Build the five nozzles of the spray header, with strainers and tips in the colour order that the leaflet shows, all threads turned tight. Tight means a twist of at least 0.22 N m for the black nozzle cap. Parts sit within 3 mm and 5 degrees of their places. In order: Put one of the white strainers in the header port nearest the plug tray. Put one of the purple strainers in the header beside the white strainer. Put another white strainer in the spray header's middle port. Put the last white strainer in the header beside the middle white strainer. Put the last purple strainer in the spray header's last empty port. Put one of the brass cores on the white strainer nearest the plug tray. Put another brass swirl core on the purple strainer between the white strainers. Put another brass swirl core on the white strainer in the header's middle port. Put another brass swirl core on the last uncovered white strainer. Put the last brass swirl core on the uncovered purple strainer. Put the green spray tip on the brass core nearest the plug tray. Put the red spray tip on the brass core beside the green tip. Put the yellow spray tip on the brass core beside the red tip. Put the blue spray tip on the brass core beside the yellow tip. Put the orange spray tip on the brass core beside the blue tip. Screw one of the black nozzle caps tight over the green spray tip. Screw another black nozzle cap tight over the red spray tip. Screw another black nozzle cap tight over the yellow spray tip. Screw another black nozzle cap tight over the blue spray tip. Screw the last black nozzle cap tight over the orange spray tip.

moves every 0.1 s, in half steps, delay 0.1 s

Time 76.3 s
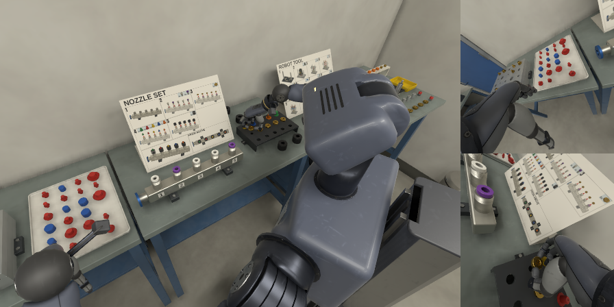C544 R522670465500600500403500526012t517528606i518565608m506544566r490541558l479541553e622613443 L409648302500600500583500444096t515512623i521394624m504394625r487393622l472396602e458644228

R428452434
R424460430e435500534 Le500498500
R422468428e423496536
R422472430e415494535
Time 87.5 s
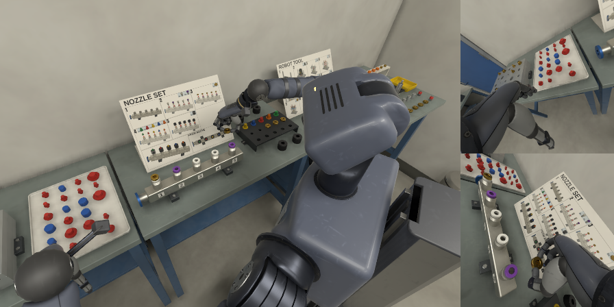C544 R493654435500600500403500525012t517528607i518565608m507544564r490541558l479541552e593612454 L409648302500600500583500444096t515512623i521394624m504394625r487393622l472396602e458644228

R417488423
R417490423e384490504
R417492423e386486496
R417496423e381488484
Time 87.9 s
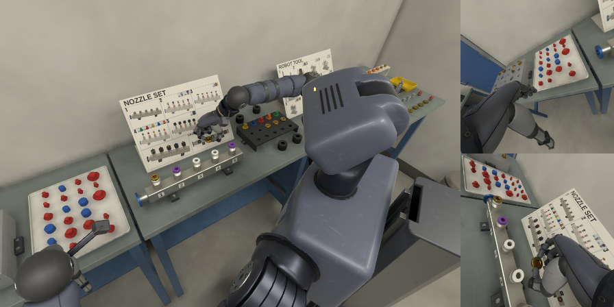C544 R475652418500600500403500525012t517528607i518565608m507544564r490541558l479541552e568610455 L409648302500600500583500444096t515512623i521394624m504394625r487393622l472396602e458644228

R417500423e383494476
R417504423e387498468
R422510426500498502500e399500463
R438520440e423504466
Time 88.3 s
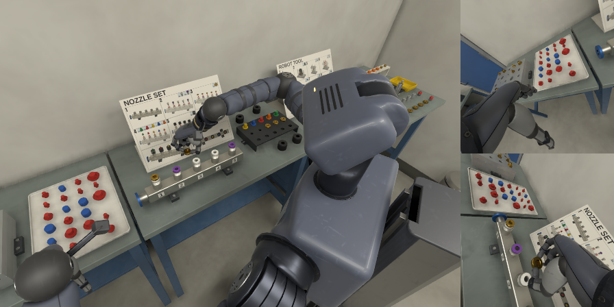C544 R458652402500600500403500525012t517528607i518565608m507544564r490541558l479541552e544609448 L409648302500600500583500444096t515512623i521394624m504394625r487393622l472396602e458644228

R457526457
R477528479
R494526494
R502520502
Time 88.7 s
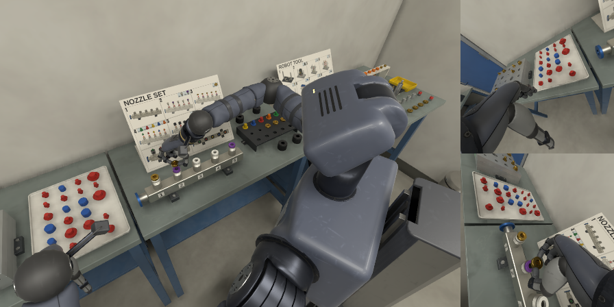C544 R452658396500600500403500525012t517528607i518565608m507544564r490541558l479541552e536612444 L409648302500600500583500444096t515512623i521394624m504394625r487393622l472396602e458645228

R502512500
R500504500
hold
hold
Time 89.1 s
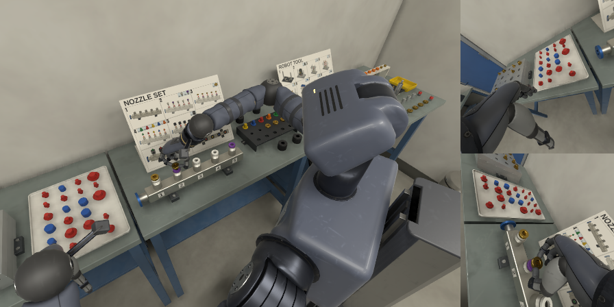C544 R452660396500600500403500524012t517528607i518565608m507544564r490541558l479541552e536613445 L409648302500600500583500444096t515512623i521394624m504394625r487393622l472396602e458645228

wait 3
R500502502
R502504502
R502506502
R500508500
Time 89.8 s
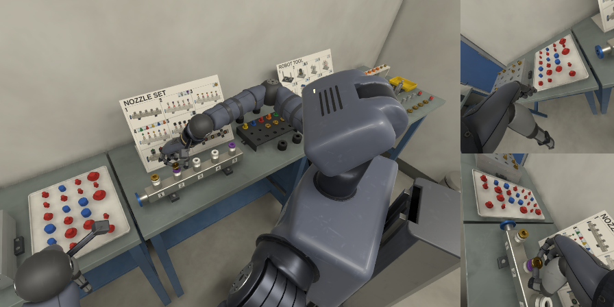C544 R452660396500600500403500524012t517528607i518565608m507544564r490541558l479541552e537613445 L409648302500600500583500444096t515512623i521394624m504394625r487393622l472396602e458645228

R500512500
R500512498
R500508500
hold
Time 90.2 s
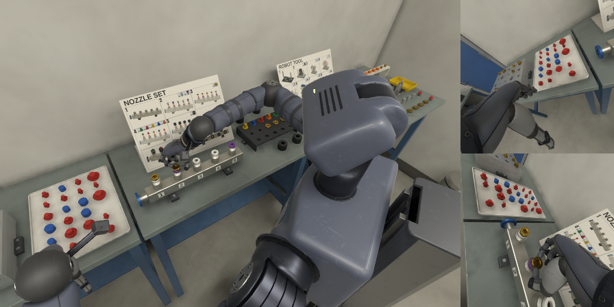C544 R452663396500600500403500524012t517528607i518565608m507544564r490541558l479541552e537615445 L409648302500600500583500444096t515512623i521394624m504394625r487393622l472396602e458645228

hold
hold
R502500500500502500500t500501500i500497499
R502500500500504500500t500500501i500499500
R500500500t500498500i500502500
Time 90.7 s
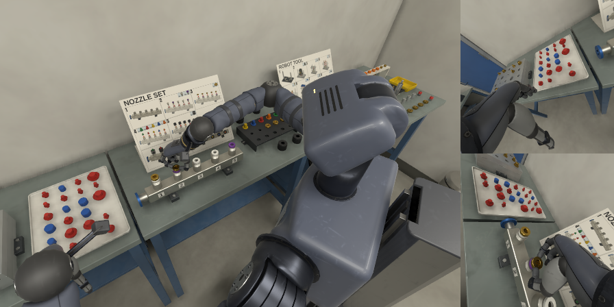C544 R452663396500600500403500525012t517528607i518565608m507544564r490541558l479541552e536615445 L409648302500600500583500444096t515512623i521394624m504394625r487393622l472396602e458645228

Rt500497500i500503500
Rt500496499i500504499
Rt499494500i499506500m500500502r500500502l500499502
R500496500t499496500i499505500m500500506l500500503
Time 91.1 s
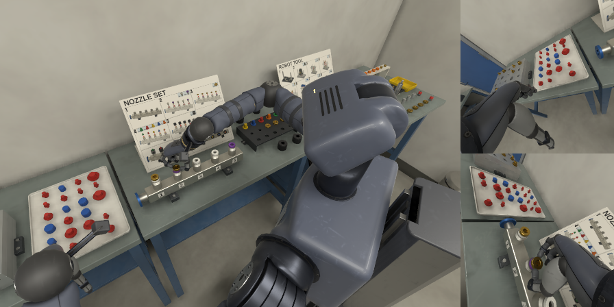C544 R452663396500600500403500526017t517524607i518568608m507544564r490541558l479541552e536615445 L409648302500600500583500444096t515512623i521394624m504394625r487393622l472396602e458645228

R500488500t499498500m500499507r500499506l500500503
R500478500m500500506l500500503
R504472502m500500504r500499505
R519470515m500500503r500500502
